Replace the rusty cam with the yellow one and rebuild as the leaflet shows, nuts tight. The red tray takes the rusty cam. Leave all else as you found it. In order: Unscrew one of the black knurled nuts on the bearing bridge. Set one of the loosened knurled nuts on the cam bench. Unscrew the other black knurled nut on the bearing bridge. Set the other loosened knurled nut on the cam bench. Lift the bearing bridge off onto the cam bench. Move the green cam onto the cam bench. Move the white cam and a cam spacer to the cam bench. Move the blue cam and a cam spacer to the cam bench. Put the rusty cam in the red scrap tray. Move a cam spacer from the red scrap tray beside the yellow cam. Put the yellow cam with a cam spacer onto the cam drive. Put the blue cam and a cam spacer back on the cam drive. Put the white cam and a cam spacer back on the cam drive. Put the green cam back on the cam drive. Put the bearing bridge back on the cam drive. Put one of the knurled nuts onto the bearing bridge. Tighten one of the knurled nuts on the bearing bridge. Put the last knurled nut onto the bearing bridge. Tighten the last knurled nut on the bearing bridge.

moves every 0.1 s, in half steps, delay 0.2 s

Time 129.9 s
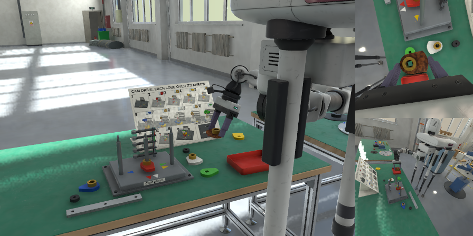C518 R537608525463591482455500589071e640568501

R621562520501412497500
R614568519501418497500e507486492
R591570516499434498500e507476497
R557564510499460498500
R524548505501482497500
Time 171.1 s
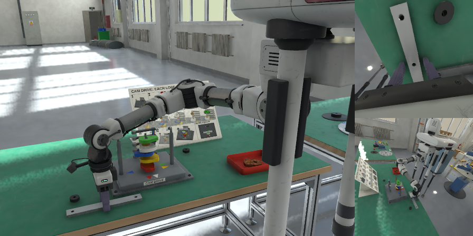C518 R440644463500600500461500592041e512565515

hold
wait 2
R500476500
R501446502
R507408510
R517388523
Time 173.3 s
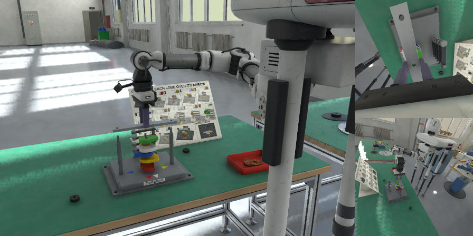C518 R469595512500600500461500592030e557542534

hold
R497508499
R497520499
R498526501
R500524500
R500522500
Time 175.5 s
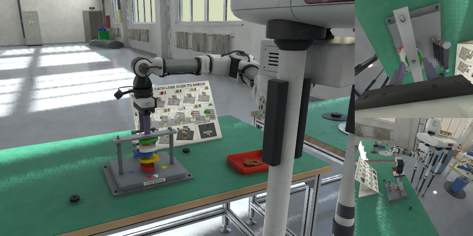C518 R469600513500600500461500592046e557544534

R557482578500458500500
R568514594500448500500
R573534599500446500500
R570546598500446500500
R569554596500448500500
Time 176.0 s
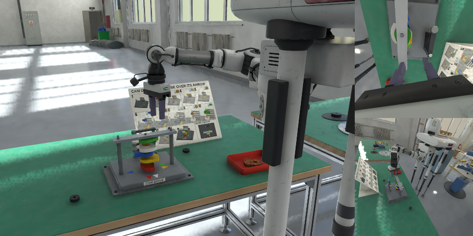C518 R482591530500600500433500574046e570543535

R567564591500450500500
R563572588503452501500
R557584579503456501500
R552594571502460499500
R540604555500470500500
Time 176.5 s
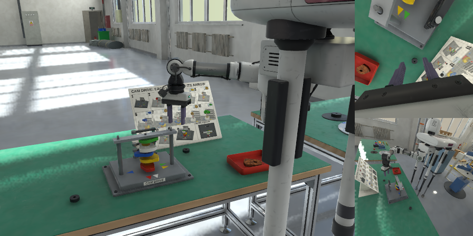C518 R497605552500600500409500541046e586553534

R529606540500478500500
R517588523502488499500
R507562510502494499500
R501532502
R500512500
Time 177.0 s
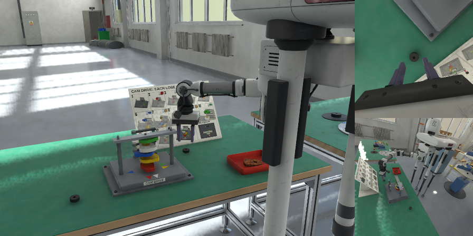C518 R507632565500600500402500518046e591565533

Re504506498
hold
hold
R500522500
R500542500
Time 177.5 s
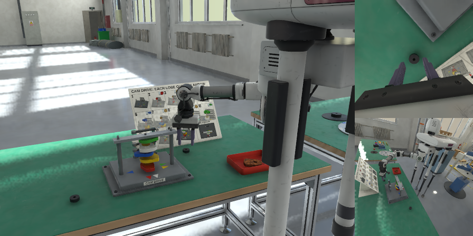C518 R507634565500600500401500517046e591568533

R500546500
R501532502501500502469
R500518500
hold
hold
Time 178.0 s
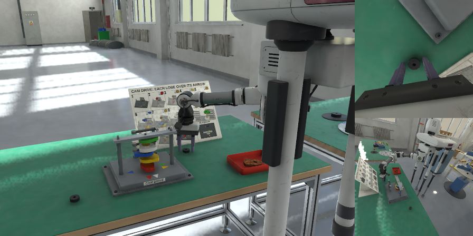C518 R507643565500600500401500517046e591572532

R500500500
hold
hold
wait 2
R500472500
R498442496500498500500
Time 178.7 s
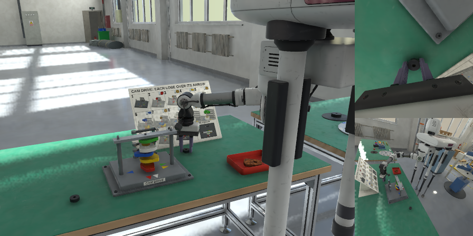C518 R507643565500600500401500517030e591572532

R492410477500484500500
R485394452499468498500e502454504
R475386430500454500500e497450503
R472390418500446500500
R470394413499442498500
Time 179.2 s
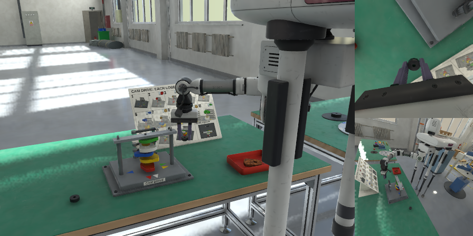C518 R505624559500600500400500502030e592564533

R469396411497440499500
R467394412498440501500
R470396413498442501500
R472406418500444500500e466436498
R474424428499450498500e469432494
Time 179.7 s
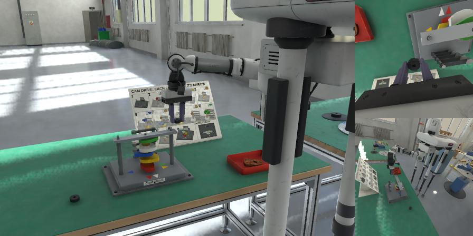C518 R497596537499600501412500453030e588550534

R481462447499464498500e476456495
R488496468498478501500
R493512485
hold
hold
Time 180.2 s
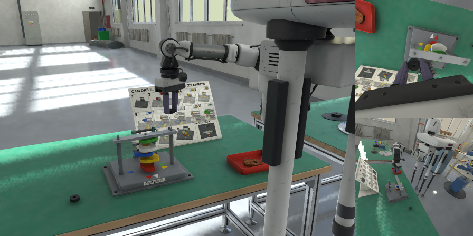C518 R492585523500600500432500427030e582539533

hold
R500520500500494500500
R500540500500490500500
R500554500500486500500
R500554500500482500500
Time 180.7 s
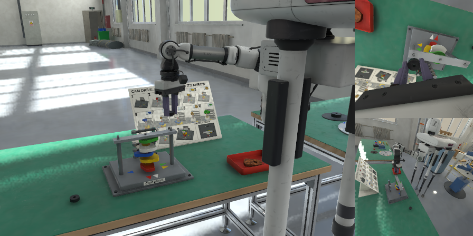C518 R492588522500600500434500425030e582540533

R502542499500464500500
R500526500500448500500
R500516500500442500500
R501514502500450500500
R500508500501470502500
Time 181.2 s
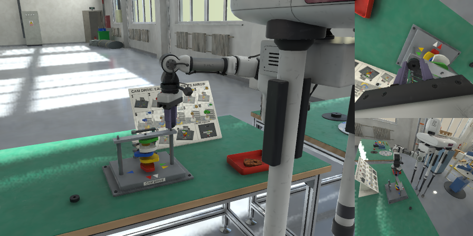C518 R492598522500600500459500409030e582548534

hold
R500502500500496500500
hold
hold
R501502502500548500500
R501502502500598500500
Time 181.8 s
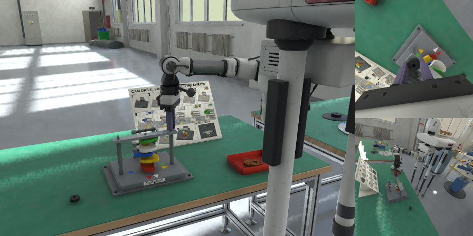C518 R492600522500600500476500403030e582549535

R501502502499624498500
R501502502499628498500
R501502502499628498500
R501502502499628498500
R501502502499628498500
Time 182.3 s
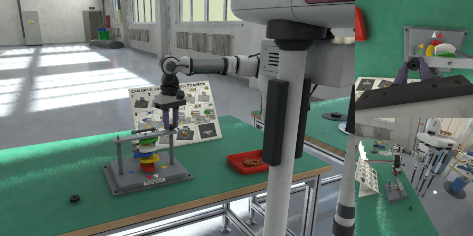C518 R492600522500600500416500446030e582546534

R501502502499630498500e498480496
R501502502499630498500
R501502502499628498500
R501502502499626498500
R503502501499628498500
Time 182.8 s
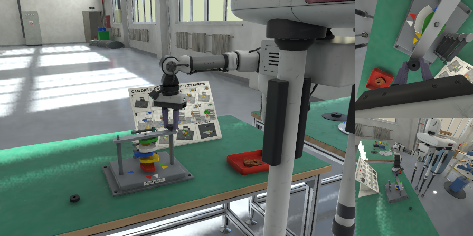C518 R492600522499600500415499553030e583540533

R503502501498628496500
R503502501498628496500
R503502501497626499500e499474492
R503500501497626499500
R503502501497626499500e500502500
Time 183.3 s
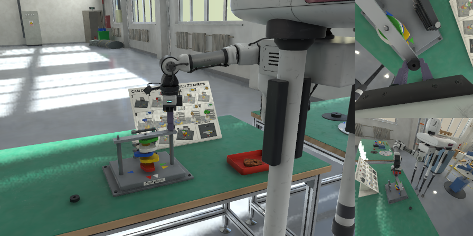C518 R492600522500600501511499599030e582532531

R502500499499628498500e501504502
R502500499499628498500e499506503
R502500499497626499500e501506502
R502500499497626499500
R502500499497626499500e500500500
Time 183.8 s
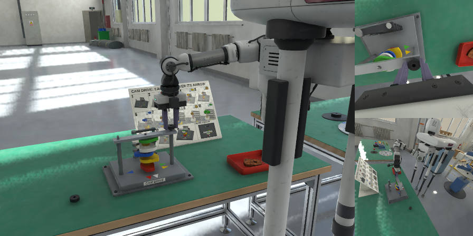C518 R492600523500600501594500533030e582530530

R500502500499626498500e499506503
R500500500499618498500
R500500500499578498500
hold
hold
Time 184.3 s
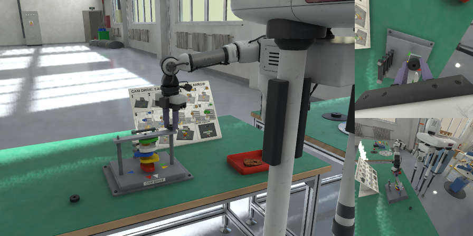C518 R492600523500600500572501431030e582529530

hold
R500500500498500501510
R500500500498500501509
hold
hold
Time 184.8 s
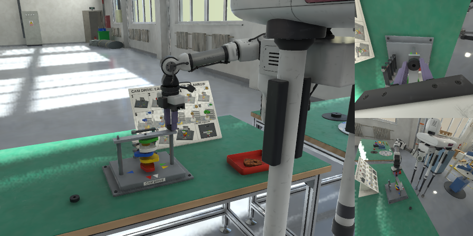C518 R492600522499600500562501422030e582528530

hold
hold
R500498500500474500500
R500500500500426500500
R500500500500388500500
R500500500502376499500e499538512
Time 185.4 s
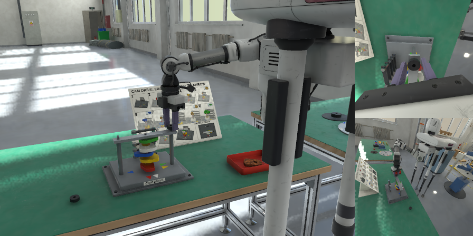C518 R492600522500600500567500426039e582528530

R500500500501374502500
R500500500501374502500
R500500500500374500500
R500500500500372500500
R500502500501372502500
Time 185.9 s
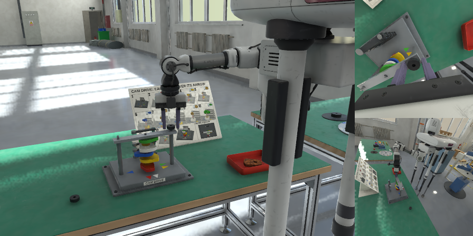C518 R492600523500600500598500521039e583537533

R500502500501374502500
R500500500501374502500
R500500500500374500500
R500500500500374500500
R500500500500374500500
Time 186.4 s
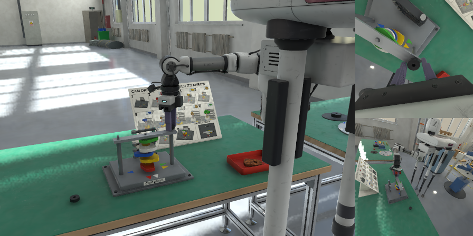C518 R492600523500600500523500597039e582543534

R500500500501374502500
R500500500501374502500
R500500500500374500500
R500500500500374500500
R500500500500374500500
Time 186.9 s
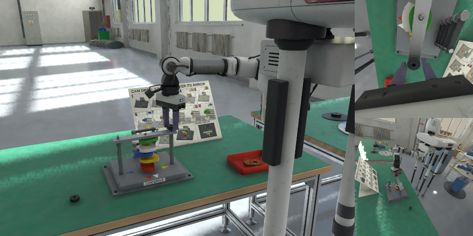C518 R492600523500600500422500563039e582548535

R500500500500374500500
R500500500500372500500
R500502500498372501500
R502500499501374502500
R500500500501374502500
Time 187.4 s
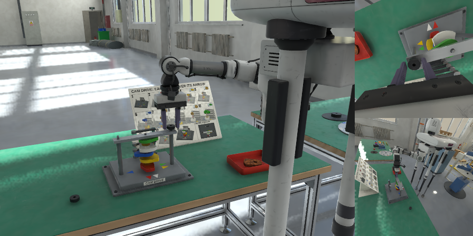C518 R492600523500600500410500457039e581552535

R500500500500398500476
R500500500500440500500
R500500500500476500500
hold
hold
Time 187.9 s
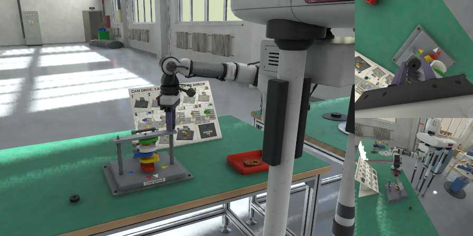C518 R492600522500600500479500402032e581555535

hold
hold
R500500500500550500500e500502500
R500500500500600500500
R501500502499626498500
R501500502499626498500
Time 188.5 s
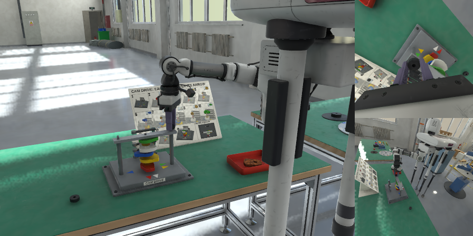C518 R492600522500600500461500408030e581555535

R501500502499626498500
R501500502499626498500e502490499
R501500502499628498500
R501500502501628497500
R501500502501626497500
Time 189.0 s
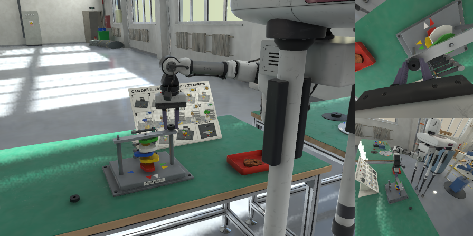C518 R492600522499600500400499495030e582552535

R503500501499626498500e501482497
R503500501499626498500
R503500501498626496500
R503500501498626496500e499482498
R503500501498628496500
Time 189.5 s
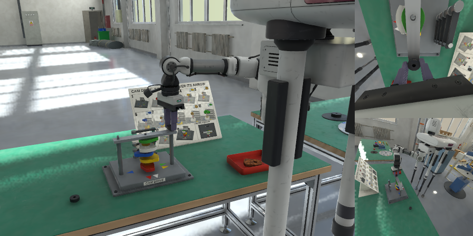C518 R492600522499600500452499588030e582548534

R503500501499628498500
R503500501499626498500
R503500501499626498500e498480496
R502500499497626499500
R502500499497628499500
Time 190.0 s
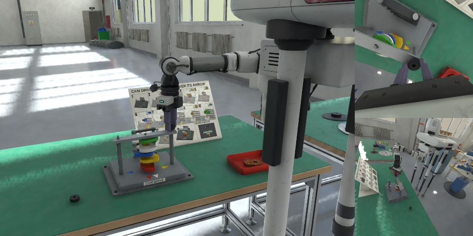C518 R492600522500600501558500581030e582542534

R502500499497628499500
R502500499499626498500
R502500499499626498500e499474494
R500500500499626498500
R500500500499620498510
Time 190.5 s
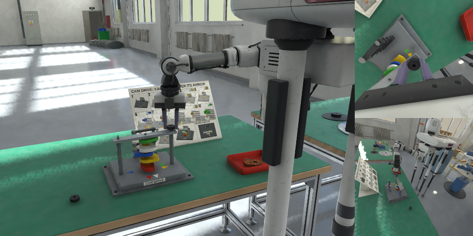C518 R492600523500600500599500483030e582535532

R500500500499582498509
R500500500499532498500
R500500500500462500500
R500500500500408500500
R500500500500380500500
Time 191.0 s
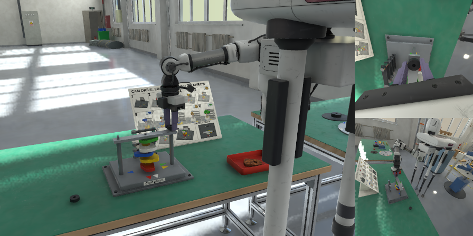C518 R492600522500600501566500425039e582529530

R500500500500374500500
R500500500500372500500e500536509
R500500500500374500500
R500500500500374500500
R500500500501374502500
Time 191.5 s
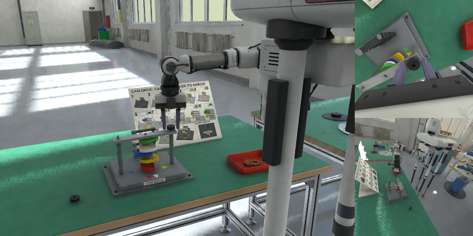C518 R492600522500600500598500522039e582536532

R500500500501374502500
R500500500500374500500
R500500500500372500500
R500502500500372500500
R500500500501374502500
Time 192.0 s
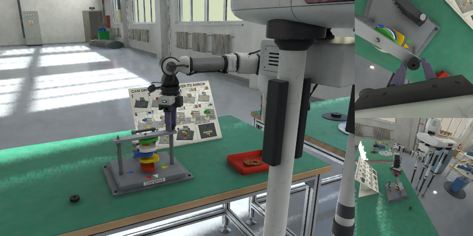C518 R492600523500600500523500597039e582543534

R500500500501374502500
R500500500500374500500
R500500500500374500500
R500500500500374500500
R500500500500374500500
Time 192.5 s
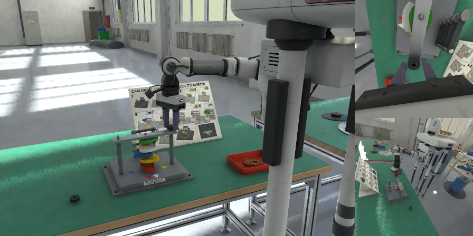C518 R492600523500600500422500563039e582548535

R500500500500374500500
R500500500500374500500
R500502500498374501500
R500500500498374501500
R500500500501374502500
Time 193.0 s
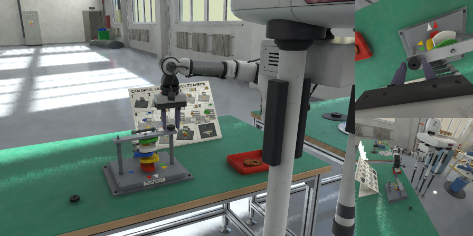C518 R492600523500600500409500458039e581552535

R500500500501380502476
R500500500500418500500
R500500500500460500500
hold
hold
